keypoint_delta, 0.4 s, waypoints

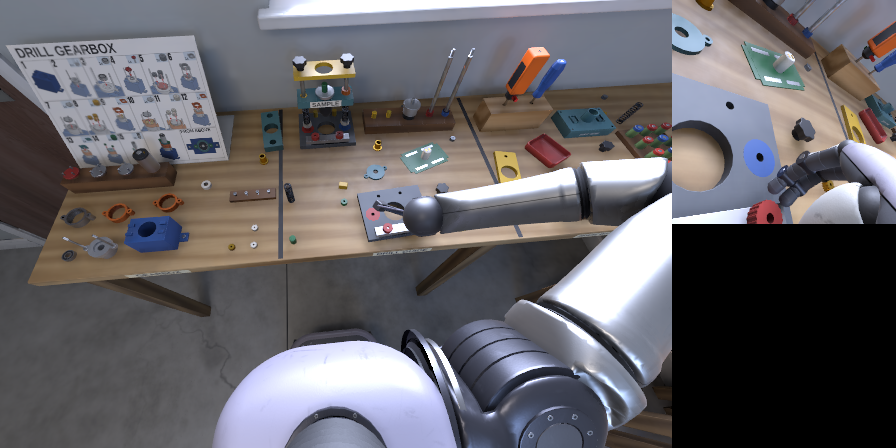R 200 571 297, 0 100 -1, 63 1 78, 34, tips 12 16 104, 20 62 106, 6 63 105, -8 34 55. Base. Head -6 63. Camera 613, 0 89 45, 100 0 0

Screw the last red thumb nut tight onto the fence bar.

R497499498555501489448499515t500499500i500500500m500501500r500500500 B500500500 E500499
